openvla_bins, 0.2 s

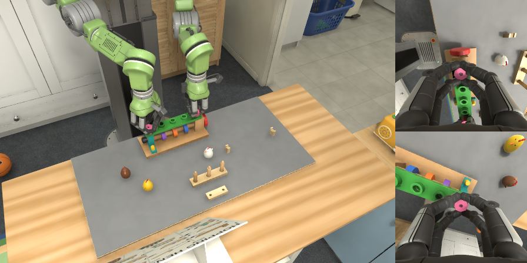R -163 -14 1019, -2 66 75, -64 57 -52, 0, tips 19 -7 145, 18 5 145, -18 6 145, -18 -5 146. L -7 -70 1073, -2 66 75, 35 71 -61, 0, tips 19 3 146, 18 -8 147, -18 -6 146, -18 6 146. Base. Camera 869, 2 -66 -75

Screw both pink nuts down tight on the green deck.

128 128 128 128 128 128 0 129 124 130 128 133 130 128 133 130 128 122 131 128 128 128 128 128 128 0 128 132 129 128 123 129 128 124 129 128 132 129 128 128 128
